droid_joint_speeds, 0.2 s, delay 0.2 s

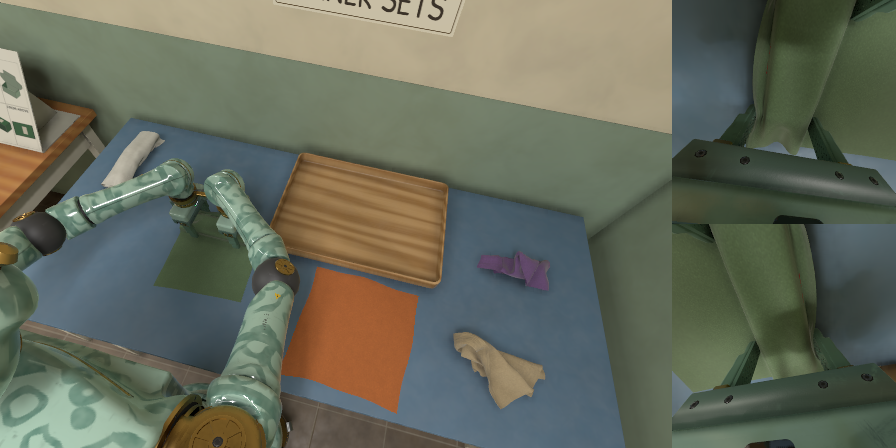R joints 73 -3 -71 51 91 -107 -6, 563 0 16, -1 -1 -100, 100 0 -1, 72. L joints 66 19 -64 72 93 -111 -8, 563 128 18, 1 -1 -100, -100 0 -1, 71. Torso joints 287. Base. Camera 136 -342 874, 53 8 -85, 24 -97 5

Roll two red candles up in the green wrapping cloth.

[0.00, 0.00, 0.00, 0.00, 0.00, 0.00, 0.00, 0.47, -0.01, 0.01, 0.00, 0.02, 0.00, 0.00, 0.01, 0.43, 0.000, 0.000, 0.000, 0.00]
